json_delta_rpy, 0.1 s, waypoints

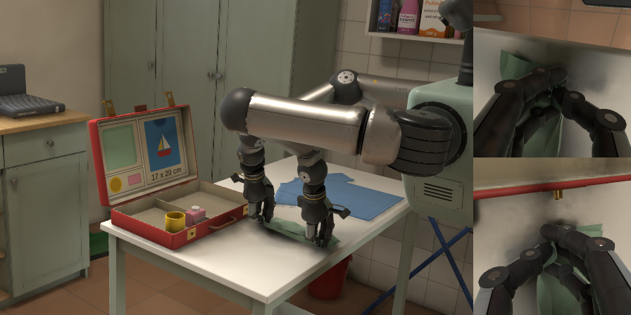R 598 -54 29, 2 -35 -94, 0 -94 35, 0, tips 0 -8 144, 23 -3 144, 0 9 148, -23 -4 145. L 397 -46 26, 1 -34 -94, 0 94 -34, 0, tips 0 9 144, 23 6 144, 0 -8 149, -23 4 144. Base. Camera -255 1223 662, 58 -77 -28, -79 -61 6

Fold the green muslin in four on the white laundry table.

{"right": {"position": {"x": 1.4, "y": 11.2, "z": -2.0}, "rotation": {"roll": -1.0, "pitch": 0.1, "yaw": 0.1}, "thumb": {"thumb_x": 0.0, "thumb_y": 10.6, "thumb_z": -5.0}, "index": {"index_x": 0.0, "index_y": -0.4, "index_z": -0.1}, "middle": {"middle_x": 0.0, "middle_y": -12.4, "middle_z": -5.2}, "ring": {"ring_x": 0.0, "ring_y": -2.4, "ring_z": -0.8}}, "left": {"position": {"x": -1.4, "y": 11.6, "z": -2.0}, "rotation": {"roll": -1.1, "pitch": 0.3, "yaw": 0.0}, "thumb": {"thumb_x": 0.0, "thumb_y": -10.9, "thumb_z": -5.2}, "index": {"index_x": 0.0, "index_y": 0.1, "index_z": -0.1}, "middle": {"middle_x": 0.0, "middle_y": 11.4, "middle_z": -4.6}, "ring": {"ring_x": 0.0, "ring_y": 1.2, "ring_z": -0.5}}, "base": {"forward": 0.4, "left": 0.1, "turn_left": 0.0}}
